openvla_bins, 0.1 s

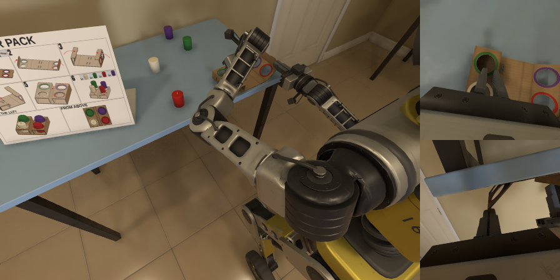R 267 -300 782, -52 -70 49, -85 46 -25, 2. L 79 -266 773, -27 9 96, 85 -44 28, 14. Base. Camera 1336, -2 -57 -82

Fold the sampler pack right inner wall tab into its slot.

128 128 128 128 129 128 0 128 128 128 128 128 128 32 128 128 128
